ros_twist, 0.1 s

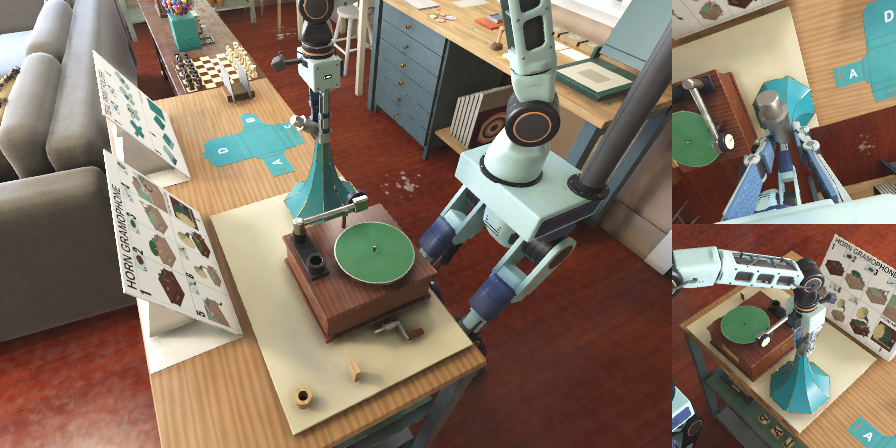R 432 -238 270, -1 0 -100, -4 -100 0, 29. Base. Camera 767 506 794, -32 -62 -72, -90 44 1

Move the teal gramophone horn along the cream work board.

twist: {linear: {x: 0.183, y: -0.006, z: 0.054}, angular: {x: -0.02, y: -0.02, z: -0.69}}
gripper: {position: 0.000}
cmd_vel: {linear: {x: 0.000, y: 0.000}, angular: {z: 0.00}}
